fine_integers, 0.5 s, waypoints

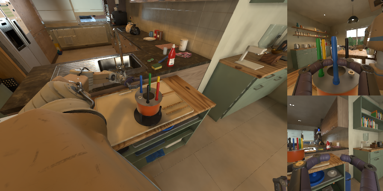R 429 -159 225, 66 71 25, 74 -67 -6, 23, tips 0 -20 130, 0 19 130. L 366 439 244, 24 -96 17, -97 -25 -1, 7, tips 0 12 130, 0 -12 131. Base. Head 50 42. Camera 71 66 591, 47 57 -67, 77 -64 0
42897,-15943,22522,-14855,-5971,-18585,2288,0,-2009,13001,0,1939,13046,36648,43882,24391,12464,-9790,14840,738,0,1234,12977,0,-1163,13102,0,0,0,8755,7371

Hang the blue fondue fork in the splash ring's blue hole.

42885,-15944,22528,-14848,-5959,-18585,2293,0,-2004,13002,0,1949,13038,36652,43887,24399,12465,-9792,14840,1687,0,1864,12989,0,-1783,13127,-1,0,0,8733,7371
